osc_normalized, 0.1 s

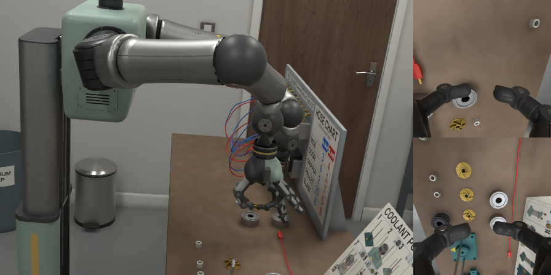R 471 -207 202, 4 -2 -100, 100 5 4, 26, tips 0 -23 129, 23 103 129, 0 21 130, -23 100 131. L 486 -1 103, -30 4 -95, -95 7 30, 26, tips 0 23 129, 23 -101 131, 0 -21 130, -23 -102 129. Base. Camera 247 -1399 818, 6 94 -34, 100 -3 9

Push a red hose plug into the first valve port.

[0.000, 0.000, 0.000, 0.000, 0.000, 0.000, 0.58, 0.000, 0.000, 0.000, 0.000, 0.000, 0.000, 0.000, 0.000, 0.000, 0.000, 0.000, 0.000, 0.002, -0.020, -0.040, 0.000, 0.000, 0.000, 0.59, 0.000, 0.000, 0.000, 0.000, 0.000, 0.000, 0.000, 0.000, 0.000, 0.000, 0.000, 0.000, 0.000, 0.000, 0.000]
